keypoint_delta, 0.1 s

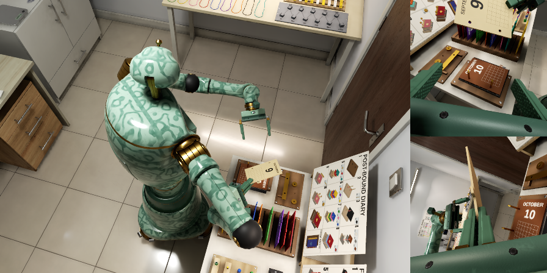R 173 1299 548, 66 13 74, 35 82 -46, 3. L 221 1321 795, 13 45 -88, -98 18 -5, 110. Base. Camera 1521, -1 86 51, 100 2 0

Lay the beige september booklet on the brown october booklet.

R480524552526488474518484483 L500500500 B500500500
